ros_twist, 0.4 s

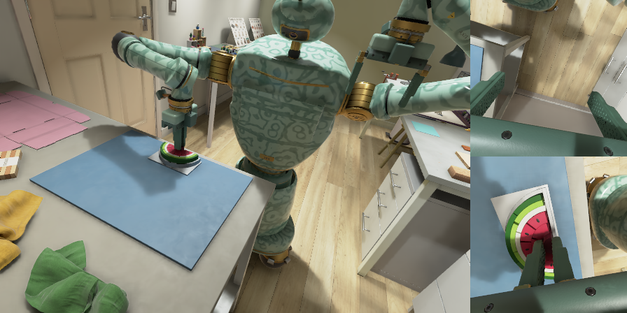R 419 -246 818, 0 0 -100, -100 8 0, 11. L 344 226 1077, 0 0 -100, 0 100 0, 110. Base. Camera 977 78 1218, -81 -21 -55, -34 93 15

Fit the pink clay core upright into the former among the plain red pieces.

right_twist: {linear: {x: 0.003, y: 0.000, z: -0.011}, angular: {x: 0.00, y: 0.00, z: -0.02}}
right_gripper: {position: 0.026}
left_twist: {linear: {x: 0.000, y: 0.000, z: 0.000}, angular: {x: 0.00, y: 0.00, z: 0.00}}
left_gripper: {position: 0.110}
cmd_vel: {linear: {x: 0.000, y: 0.000}, angular: {z: 0.000}}
